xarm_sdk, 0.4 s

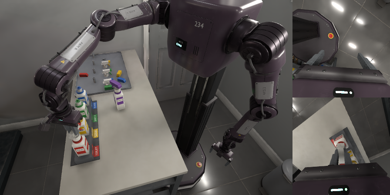R 642 -132 1050, 0 0 -100, 65 -76 0, 16. L -59 281 568, -1 0 -100, 0 100 0, 110. Base. Camera 646 371 1625, -45 -56 -69, -78 63 0
right.set_servo_cartesian([641.5, -132.5, 1050.3, -179.9, -0.3, 40.2])
right.set_gripper_position(121)
left.set_servo_cartesian([-58.7, 280.9, 568.2, -179.8, -0.7, 180.0])
left.set_gripper_position(850)
base.move(0.0, 0.0, 0.0)

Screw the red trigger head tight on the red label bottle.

right.set_servo_cartesian([641.1, -132.7, 1050.0, -179.7, -0.1, -10.2])
right.set_gripper_position(3)
left.set_servo_cartesian([-58.7, 280.8, 568.1, -179.8, -0.8, 180.0])
